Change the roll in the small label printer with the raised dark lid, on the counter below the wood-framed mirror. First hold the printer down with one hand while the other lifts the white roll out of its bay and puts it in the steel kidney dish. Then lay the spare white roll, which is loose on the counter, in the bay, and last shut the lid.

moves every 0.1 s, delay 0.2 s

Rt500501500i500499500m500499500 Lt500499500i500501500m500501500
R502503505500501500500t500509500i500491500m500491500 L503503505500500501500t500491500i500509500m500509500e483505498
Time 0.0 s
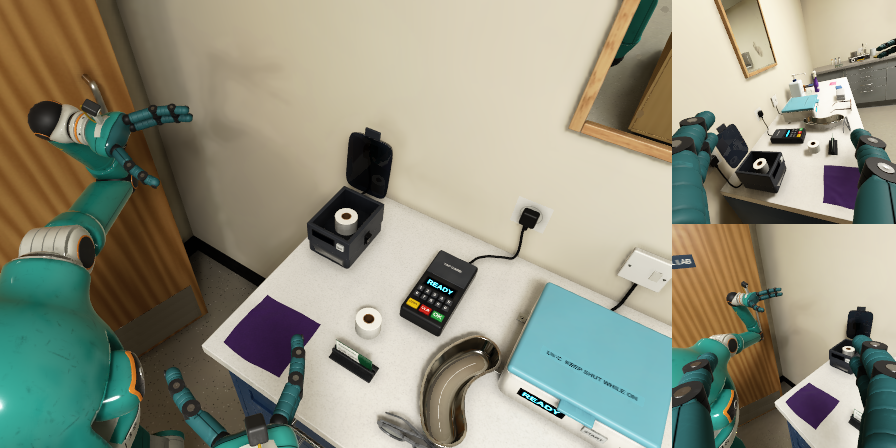C547 R470628316470506595595509529126t500425646i512574647m488574647e464694242 L423630421597507476475532409126t500575645i512426647m488426647e365692469

R505508512500502500500t500512500i500488500m500488500 L508509511t500488500i500512500m500512500e463509492
R508513521500504499500t500511500i500489500m500489500 L513517517500499501500t500489500i500511500m500511500e466518489
R512518529500506499500t500508499i500490499m500490499 L519524524500499502500t500491500i500511500m500511500e483524488
R516522535501506499500t500507500i500489500m500489500 L524528529500499503500t500493500i500511500m500511500
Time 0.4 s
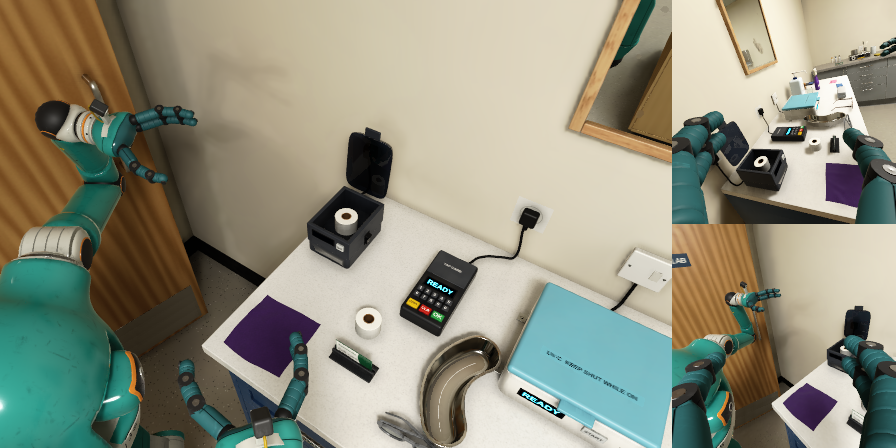C547 R472631320473506596596509527112t500435646i512564647m488564647e464695243 L425633424597508476475532409112t500566646i512436647m488436647e357694468

R517523537501507499500t500506500i500489500m500489500 L525530531500499503500t500494500i500511500m500511500
R517524538500508499500t500506500i500488500m500488500 L525531531500499504500t500494500i500511500m500511500
R517524538500508499500t500507500i500489500m500489500 L526531529500499504500t500494500i500511500m500511500
R517525538501507499500t500508500i500489500m500489500 L529532526501498505500t500493500i500504500m500504500
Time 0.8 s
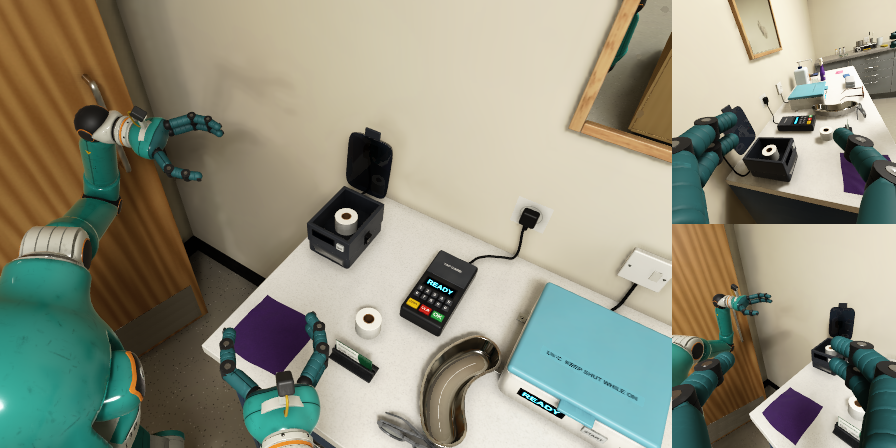C547 R479640335482506598598507517091t500443646i512551647m488551647e464701248 L436645436596512477474531408091t500557646i512448647m488448647e352705463

R517525538501507499500t500508500i500489500m500489500 L533531523501498506500t500492500i500504500m500504500
R517524539500508499500t500508500i500495500m500495500 L535530518500498507500t500491500i500504500m500504500
R517524539500508499500t500509500i500495500m500495500 L538529513500497508500t500502500i500501500m500501500
R516524538500508499500t500509500 L540528508501497510500t500499500i500504500m500504500
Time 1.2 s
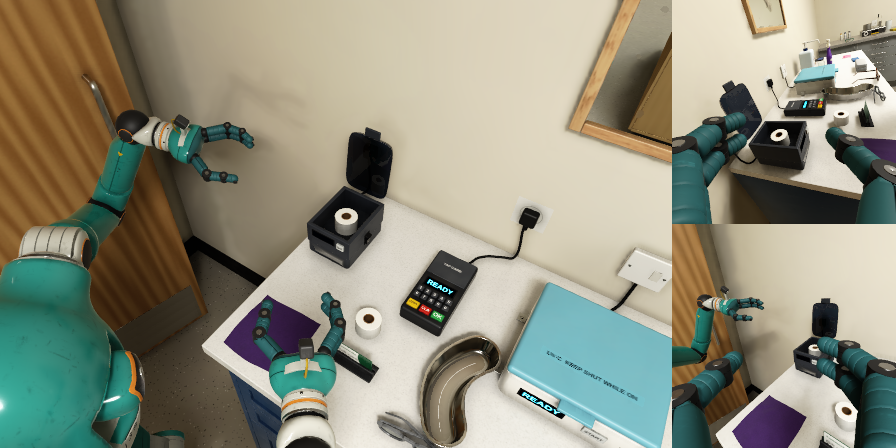C547 R487651352493505600600505507070t500452646i512539647m488539647e463706256 L450658447596520478473529408076t500549646i512455647m488455647e354710460

R517525538500508499500t500499500 L542526504501497511500i500502500m500502500
R517524538501508499500t500502499i500495499m500495499e496511526 L541523502500496513500t500495500
R517524539501508499500t500503500i500499500m500499500e495510528 L540521499500496515500
R517524539500507499500t500505499i500497499m500497499e495507527 L537517497501496516500t500496500
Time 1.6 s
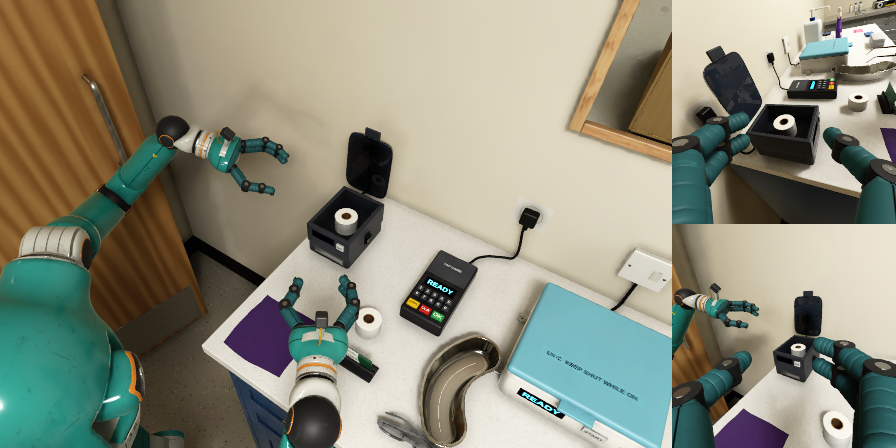C547 R495662369505505600600504495060t500458646i512536647m488536647e463710264 L468671450592534482472525407071t500547646i512459647m488459647e359705464

R517524539500507499500t500510499i500495499m500495499 L532513495501496517500i500502500m500502500
R517524538500508499500t500501500i500501500m500501500 L528511494500495517500t500493499i500506499m500506499e533457509
R517524538500508499500t500500501i500503501m500503501 L527509495500495517500t500498500i500502500m500502500e536461505
R518524539500508499500t500498501 L526509496500495516500t500500499i500498500m500498500e540468500
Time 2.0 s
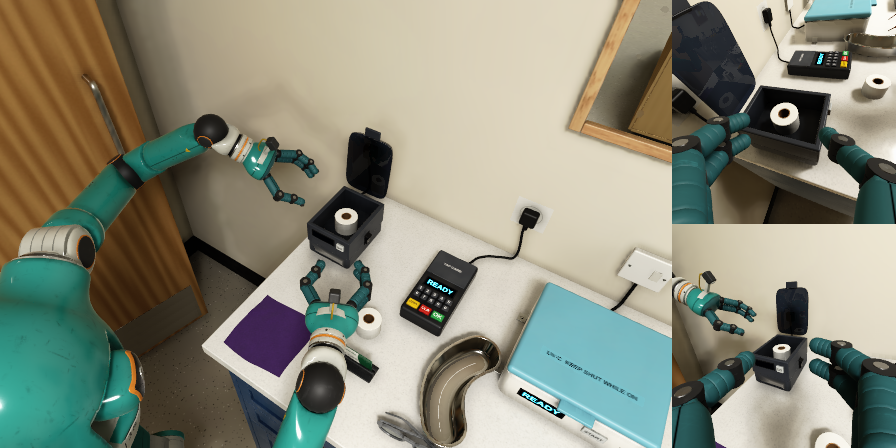C547 R503673387515505599599502485049t500465645i512531646m488531646e461714277 L483679449581557487471519406066t500543646i512460647m488460647e371687471

R518524539500508499500 L526509496500495516500t500502500e545479495
R516523537500508499500i500501500m500501500 L525509495500496516500
R515522534500507499500 L524510494500497515500t500501500i500499500m500499500
R513518529500506499500 L520508495500497513500
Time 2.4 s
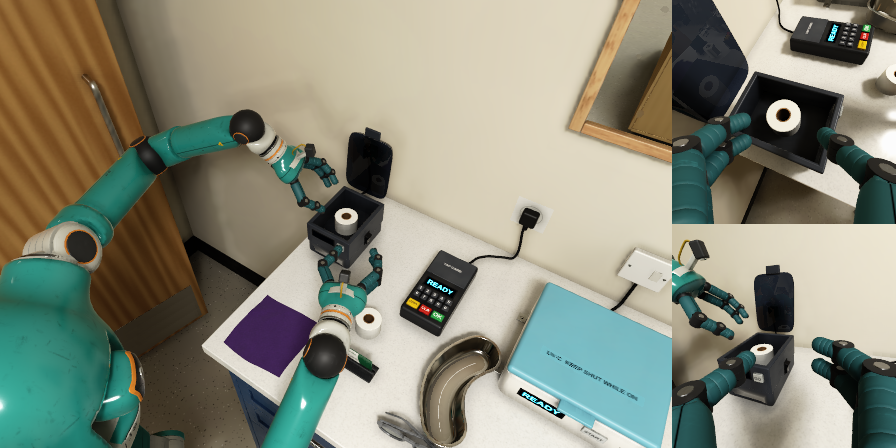C547 R510683404526504596597501474054t500463646i512535647m488535647e459715290 L494684447565576492474513404064t500541645i512460647m488460647e389674471

R510513521500505500500 L515506496501498510500
R507507512 L509503497501499505500
R503503505 L503501499500499502500
R501501501500501500500
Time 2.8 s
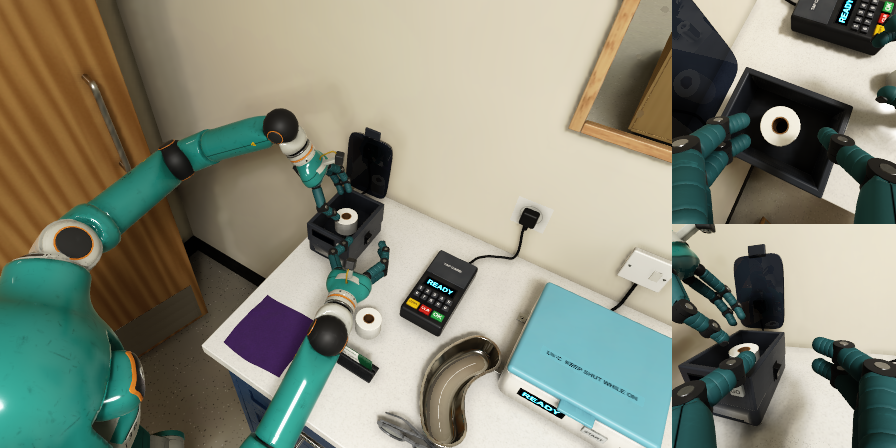C547 R516690415533504594594500467055t500463646i512535647m488535647e456713301 L502688444551586495475509404066t500542645i512459647m488459647e407673465

R500500500
L500500500
hold
R499500503 L503503501
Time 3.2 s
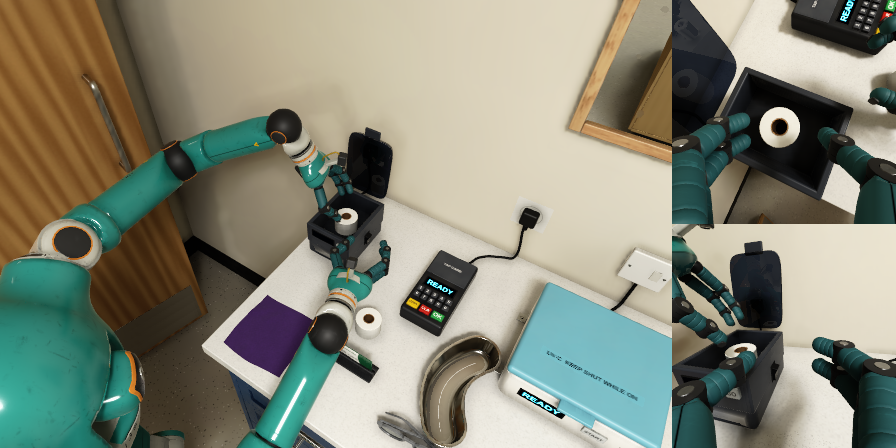C547 R516691416534504594594500466055t500463646i512535647m488535647e456712302 L502688444550586495476508403066t500542645i512459647m488459647e409672464

R497501509 L508508502
R497503513 L510513502501501499500
R497504513501501500500 L507517502
R497506510 L503518501
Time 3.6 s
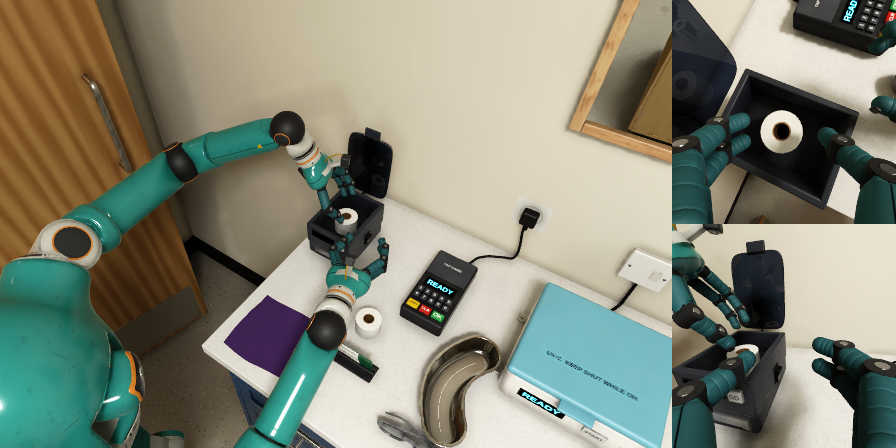C547 R515691419534504594594500466055t500463646i512535647m488535647e456712304 L505690445550586495476509403066t500542645i512459647m488459647e410673464

R498508505 L501517500
R499508502 L500517500
R500509500 L500516500
R500507500 L500511500
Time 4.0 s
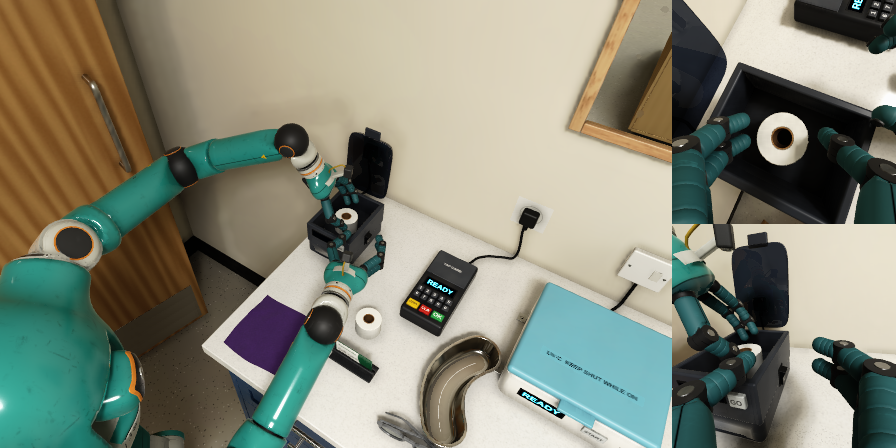C547 R514694422535503594594500465055t500463646i512535647m488535647e454712307 L506698445551586495475509404066t500542645i512459647m488459647e409677463

L500505500
hold
hold
R500501500
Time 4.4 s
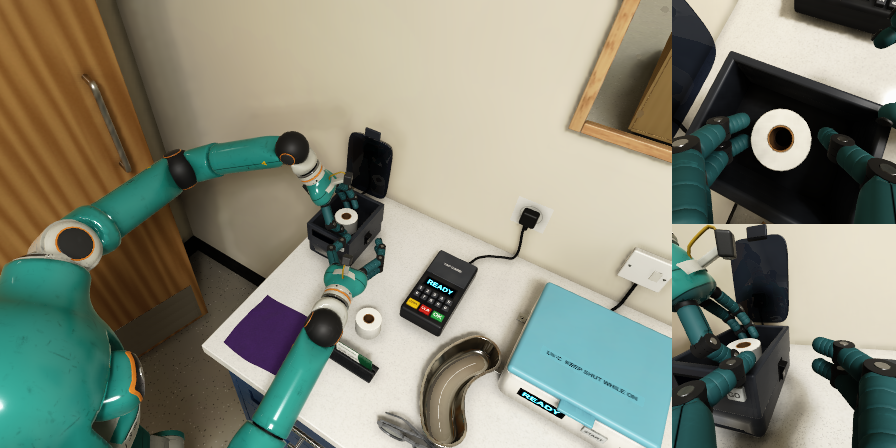C547 R514696422535503594594500465055t500463646i512535647m488535647e454712306 L506701445551586495475509404066t500542645i512459647m488459647e408679464

R500502500
R500503500
R500503500
R500504500
R500504500
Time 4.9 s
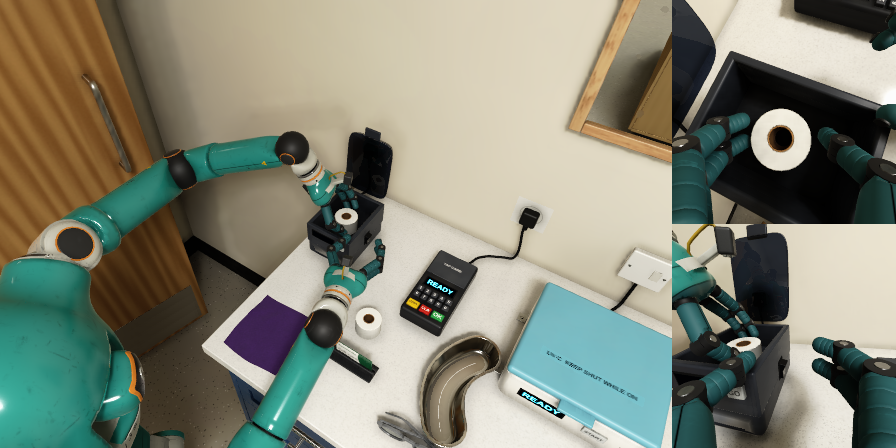C547 R514697422535503594594500465055t500464646i512535647m488535647e454713306 L506701445551586495475509404066t500542645i512459647m488459647e408679464

R501504500
hold
hold
Rt500499499 Lt500496500i500504500m500504500
